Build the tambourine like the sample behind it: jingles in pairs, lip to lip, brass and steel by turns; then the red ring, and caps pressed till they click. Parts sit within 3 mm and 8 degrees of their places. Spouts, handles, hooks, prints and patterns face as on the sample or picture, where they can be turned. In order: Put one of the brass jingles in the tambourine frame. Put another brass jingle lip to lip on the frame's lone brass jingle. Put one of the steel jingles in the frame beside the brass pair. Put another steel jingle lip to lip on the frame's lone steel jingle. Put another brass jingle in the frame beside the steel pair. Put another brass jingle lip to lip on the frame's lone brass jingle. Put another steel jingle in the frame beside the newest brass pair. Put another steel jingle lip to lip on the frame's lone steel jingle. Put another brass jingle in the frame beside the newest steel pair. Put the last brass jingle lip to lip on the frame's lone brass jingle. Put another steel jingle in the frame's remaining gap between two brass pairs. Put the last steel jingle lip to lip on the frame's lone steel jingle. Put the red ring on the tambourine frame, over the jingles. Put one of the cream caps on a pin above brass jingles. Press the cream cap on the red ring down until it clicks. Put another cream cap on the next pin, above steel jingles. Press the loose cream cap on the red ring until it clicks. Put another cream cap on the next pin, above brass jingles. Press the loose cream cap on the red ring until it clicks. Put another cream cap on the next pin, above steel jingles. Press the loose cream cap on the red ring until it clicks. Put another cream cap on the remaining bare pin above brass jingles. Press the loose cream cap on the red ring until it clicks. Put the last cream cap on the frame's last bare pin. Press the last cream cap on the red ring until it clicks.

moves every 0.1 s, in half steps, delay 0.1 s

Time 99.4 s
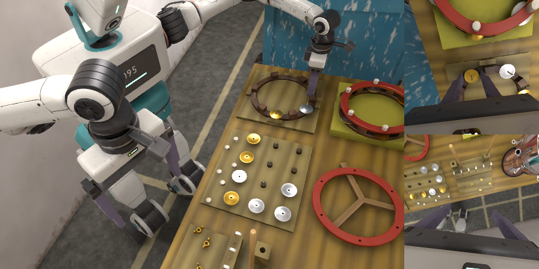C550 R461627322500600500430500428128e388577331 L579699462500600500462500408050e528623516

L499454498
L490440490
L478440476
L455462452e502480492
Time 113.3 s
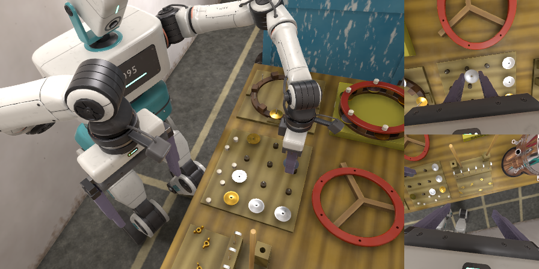C550 R461627322500600500430500428128e388577331 L545689382501600499462500408042e535610456

L518498609e516494603
L520496608e508500603
L520496608e501504602
L519496606
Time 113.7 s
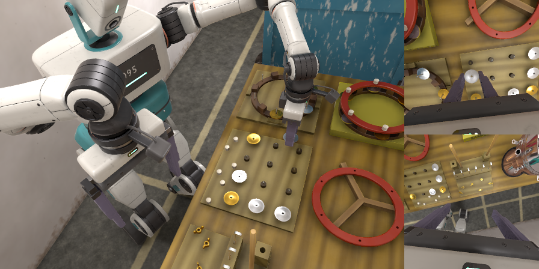C550 R461627322500600500430500428128e388577331 L549689406500600499462499408042e537609480

L520498608
L520498608
L520496608
L519496606
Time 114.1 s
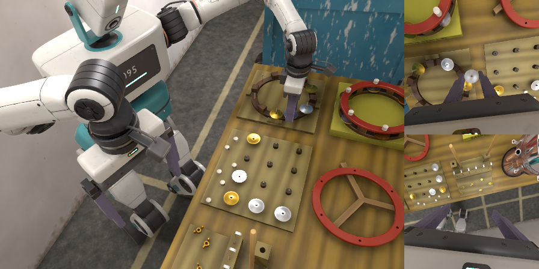C550 R461627322500600500430500428128e388577331 L554688429500600499462499408042e534614502

L519498606
L519496606
L519496606
L520496608
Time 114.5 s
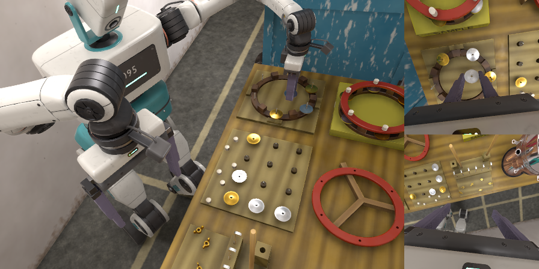C550 R461627322500600500430500428128e388577331 L558687452500600499462499408042e525623520

L520496608
L521496605
L517498593
L515500578e470536524
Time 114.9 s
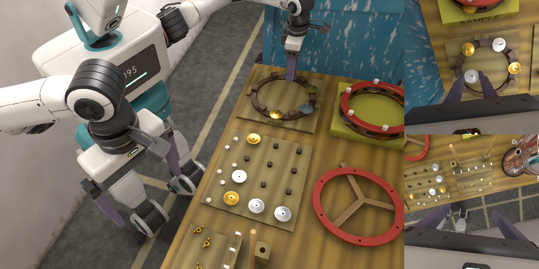C550 R461627322500600500430500428128e388577331 L562687475500600499462499408042e514633532

L511506553
L507512530
L503510514
L500502504
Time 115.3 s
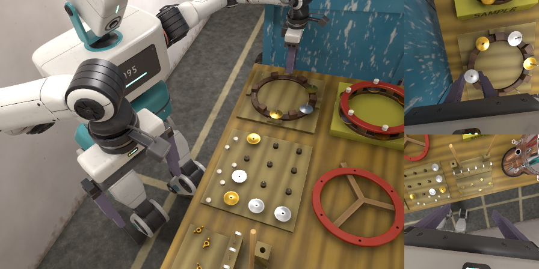C550 R461627322500600500430500428128e388577331 L563688483500600500462500408042e511637535

hold
hold
L502504499
L502508499
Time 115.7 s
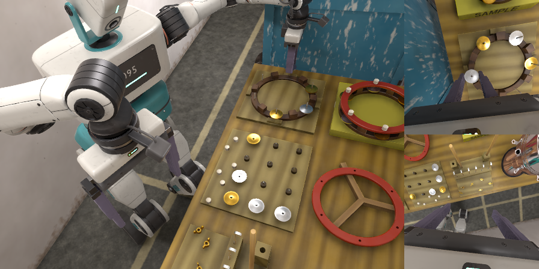C550 R461627322500600500430500428128e388577331 L563689483500600500462500408042e511637535

L500514500
L500520500
L500528500
L500534500
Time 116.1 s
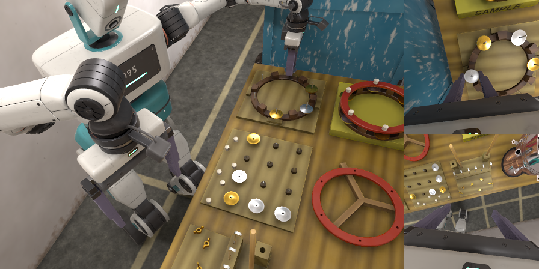C550 R461627322500600500430500428128e388577331 L564693483500600500462500408042e511637535

L500534500
L500530500
L500518500
hold
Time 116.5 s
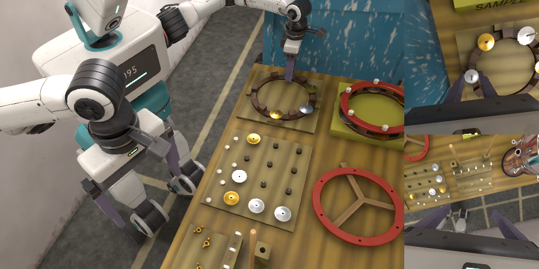C550 R461627322500600500430500428128e388577331 L564699483500600500462500408042e510637535

hold
L500500500500500500510
L500500500500500500508
hold
hold
